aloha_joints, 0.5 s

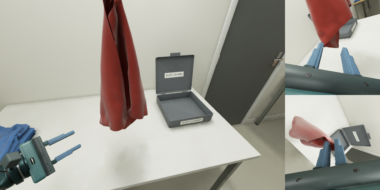R joints 142 5 -95 57 -75 100 159, 497 -24 1494, 55 -6 -83, 79 -28 55, 11. L joints 45 78 -78 124 41 16 -18, 420 157 1083, 56 -82 -11, -68 -37 -63, 40. Torso joints 503. Base. Head -11 34. Camera 116 -18 1449, 81 -16 -57, -20 -98 0
[0.778, 1.361, -1.353, 2.163, 0.708, 0.272, -0.318, 0.36, 2.477, 0.085, -1.655, 0.996, -1.310, 1.746, 2.770, 0.10, 0.503, 0.000, 0.000, 0.000, -0.201, 0.601]

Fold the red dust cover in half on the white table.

[0.428, 1.055, -1.239, 1.999, 0.989, 0.619, -0.813, 0.36, 2.478, 0.076, -1.655, 0.979, -1.311, 1.748, 2.762, 0.05, 0.504, 0.000, 0.000, 0.000, -0.203, 0.604]
